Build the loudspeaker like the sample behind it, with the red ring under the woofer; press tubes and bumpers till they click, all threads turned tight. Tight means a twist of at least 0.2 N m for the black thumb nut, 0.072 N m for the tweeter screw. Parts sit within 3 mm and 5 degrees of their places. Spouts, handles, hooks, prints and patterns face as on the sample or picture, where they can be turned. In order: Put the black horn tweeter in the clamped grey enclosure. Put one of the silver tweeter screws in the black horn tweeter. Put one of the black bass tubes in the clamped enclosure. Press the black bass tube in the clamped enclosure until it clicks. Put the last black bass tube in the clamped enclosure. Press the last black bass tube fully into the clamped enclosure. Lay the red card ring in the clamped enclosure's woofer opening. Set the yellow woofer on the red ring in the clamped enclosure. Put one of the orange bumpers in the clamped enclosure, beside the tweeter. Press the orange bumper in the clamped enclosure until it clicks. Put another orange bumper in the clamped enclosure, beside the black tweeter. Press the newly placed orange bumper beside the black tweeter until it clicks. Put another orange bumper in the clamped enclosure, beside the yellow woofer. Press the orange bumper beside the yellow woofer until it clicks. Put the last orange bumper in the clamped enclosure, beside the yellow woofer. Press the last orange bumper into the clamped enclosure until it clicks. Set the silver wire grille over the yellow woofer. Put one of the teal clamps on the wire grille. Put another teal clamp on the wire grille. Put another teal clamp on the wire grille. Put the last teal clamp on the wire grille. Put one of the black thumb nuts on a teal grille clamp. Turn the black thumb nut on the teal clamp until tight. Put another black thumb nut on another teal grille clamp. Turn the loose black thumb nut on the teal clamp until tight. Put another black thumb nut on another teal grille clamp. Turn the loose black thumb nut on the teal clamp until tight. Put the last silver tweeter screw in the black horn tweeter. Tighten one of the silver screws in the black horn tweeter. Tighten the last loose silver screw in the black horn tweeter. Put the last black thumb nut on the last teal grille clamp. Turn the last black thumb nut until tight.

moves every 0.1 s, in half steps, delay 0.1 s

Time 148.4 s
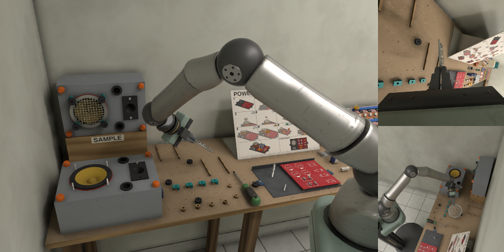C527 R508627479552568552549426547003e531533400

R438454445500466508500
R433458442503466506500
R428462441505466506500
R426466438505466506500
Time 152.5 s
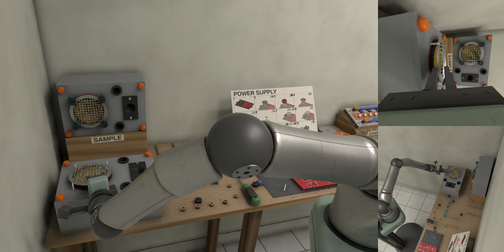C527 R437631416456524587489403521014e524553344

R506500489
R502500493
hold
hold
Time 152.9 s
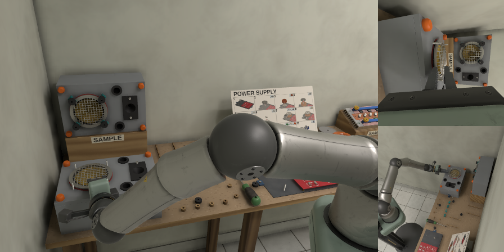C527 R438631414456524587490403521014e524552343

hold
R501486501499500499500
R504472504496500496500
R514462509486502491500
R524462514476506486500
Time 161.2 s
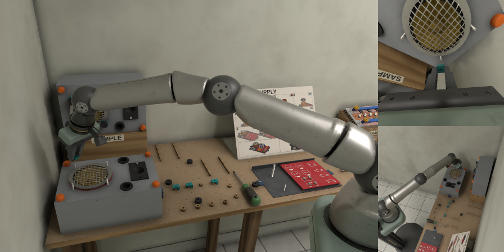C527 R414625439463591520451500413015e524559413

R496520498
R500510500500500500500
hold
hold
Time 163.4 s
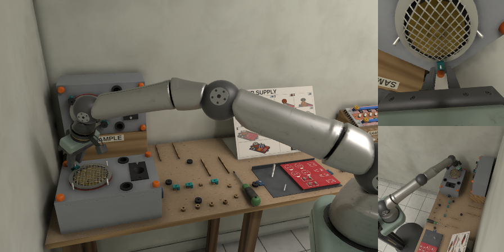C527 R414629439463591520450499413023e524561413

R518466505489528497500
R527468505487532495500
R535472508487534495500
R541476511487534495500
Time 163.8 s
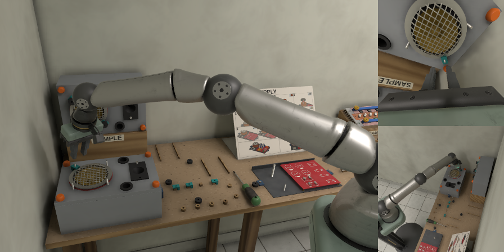C527 R420622440471594519431493428023e525556413

R548480513489534494500
R553484513490534495500
R559486513490534495500e533452524
R566490515492536494500e536456524
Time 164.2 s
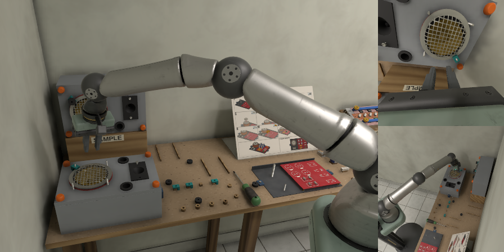C527 R432618443479596518414491450023e532545417

R569494515492536494500e536452518
R572496515492534494500e536452515
R574500518495534494500e538456514
R577506518495536494500e538458511
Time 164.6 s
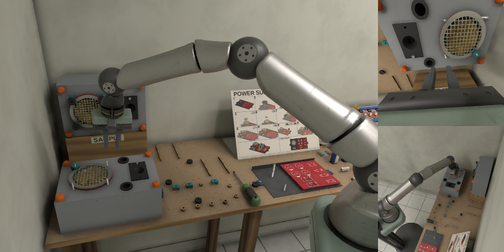C527 R448617447488598518403493476023e540535421

R580506518495536494500
R581508520496534493500
R581512520496536493500
R584514520497536494500
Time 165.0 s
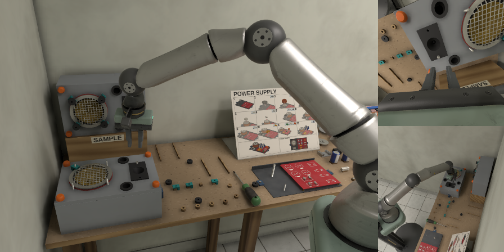C527 R466619451497599516400497504023e549526423

R584518520497536494500
R584520520499536493500
R583522518499534493500
R584524520502534493500
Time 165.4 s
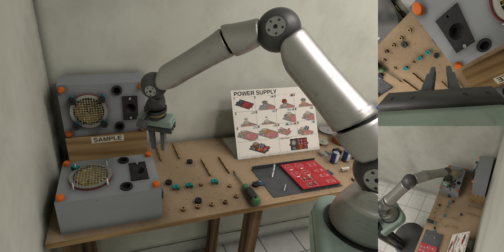C527 R485624455506599515405501531023e556519423

R581528520502536493500
R577530518502536493500
R577530518502536493500
R573532517504536493500
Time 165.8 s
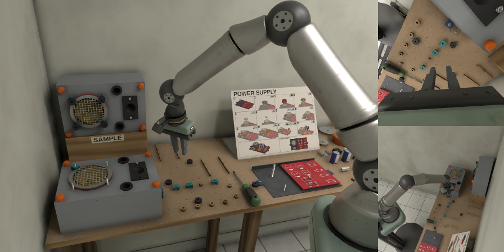C527 R503630459515598513418505557023e559517423

R569534515506534492500
R565536514504534493500
R562538513504534493500
R557540515507534493500
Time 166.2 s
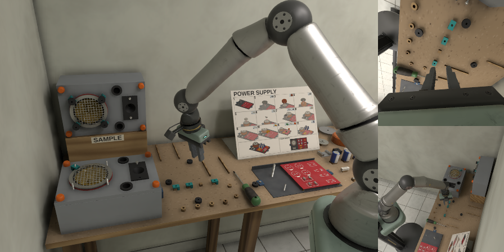C527 R518638463523596512436506577023e559517424

R549540512509534492500
R543540511509536492500
R538542508509534492500
R531540507510532493500
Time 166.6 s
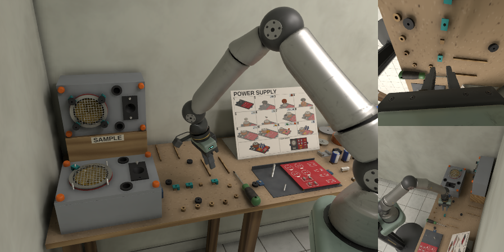C527 R528648465532594511460503591023e555522425

R522540506509526495500
R515542505504516496500
R510538502503508497500
R504528502
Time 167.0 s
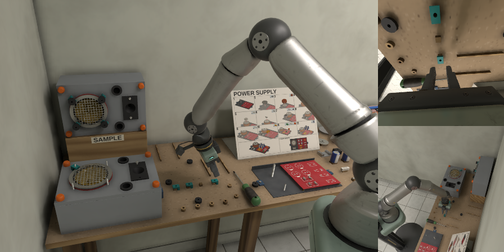C527 R532657466537592510473500596023e550528427

R500516500
hold
hold
hold
R500510500
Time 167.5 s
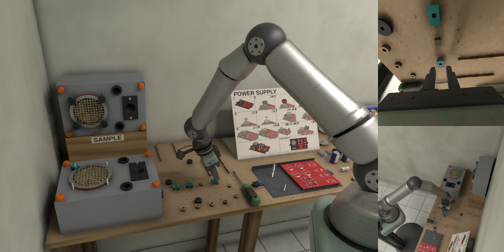C527 R532659466537592510473500596023e549529427

R500520500
R500522500500498500500e497514511
R501518499
hold
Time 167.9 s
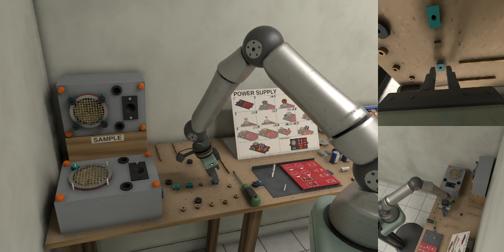C527 R532663466537592511472500596023e548532429

R500502500
R500500500500500500477
hold
hold
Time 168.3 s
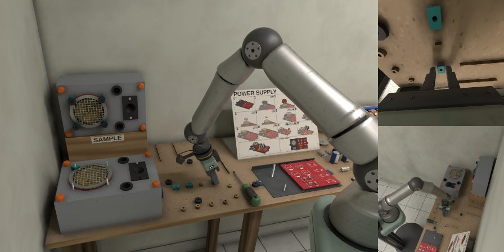C527 R532663466537592511472500596015e548532429

hold
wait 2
R500486500
R497470500501502501500
R492460497503512506500
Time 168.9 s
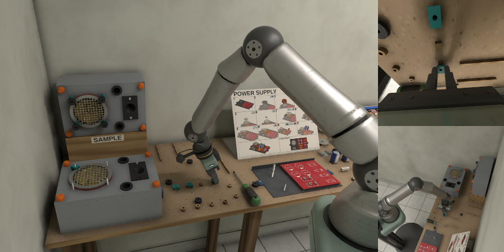C527 R532661466537592511472500596015e548532429

R486456494503524509500
R481454491504530510500
R472454488505534512500
R464456482504534510500
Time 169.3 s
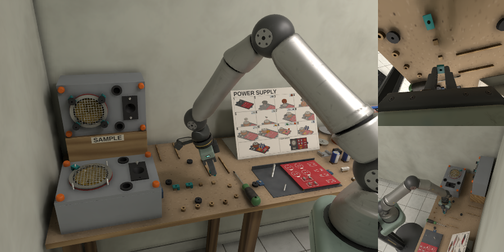C527 R528650464531595507495495600015e553523425

R460454480502534511500
R453456479502534511500
R449458474503534509500
R442458472503534509500
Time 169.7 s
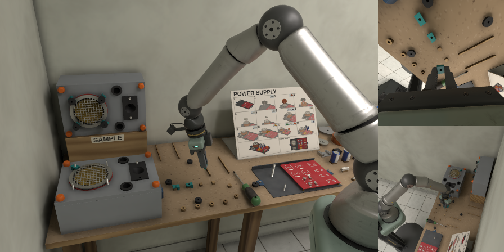C527 R519641460525597502518493598015e554519422

R440458471501534510500
R435460471501536510500
R432462468500536508500
R429464465498534507500
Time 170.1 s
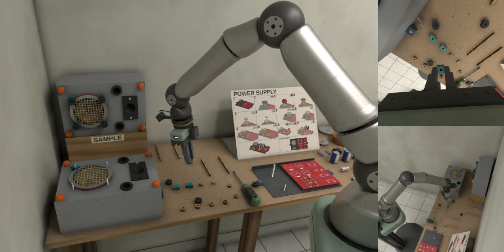C527 R505632453518598497545494589015e553517417

R426466465498534507500
R423468465498536507500
R422470463497536508500
R422472463497534508500
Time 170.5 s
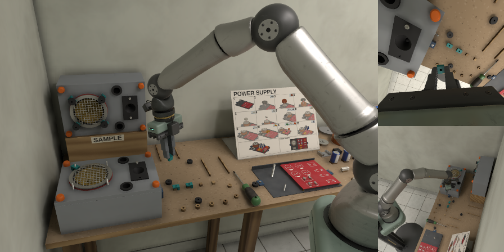C527 R486623444510599491570499571015e548519412

R422474463497534506500
R421476462496536504500
R421480462494536505500
R422482463494534505500
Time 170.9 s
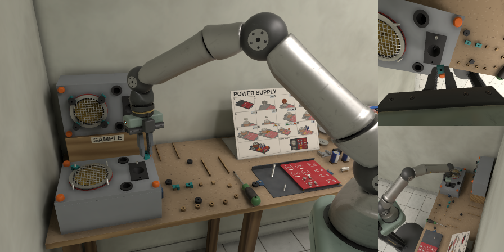C527 R468618436504599486587504549015e541524408

R422484463494534505500
R423488465493536504500
R426492465493536504500
R430496466493534504500
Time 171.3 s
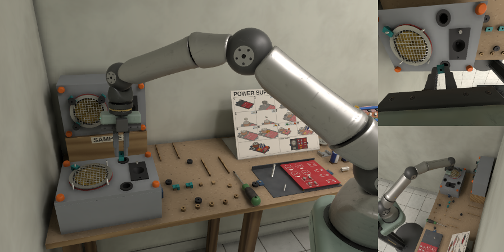C527 R451615428496598481597508524015e533533406

R433496469491534503500
R436500469490534501500
R440506471491534503500
R444510473491534503500
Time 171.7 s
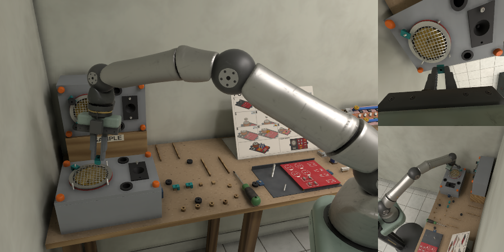C527 R438615422491597477600510500015e528541404

R448512477490534501500
R454518480487534501500
R461520482487534501500
R467524485489532500500
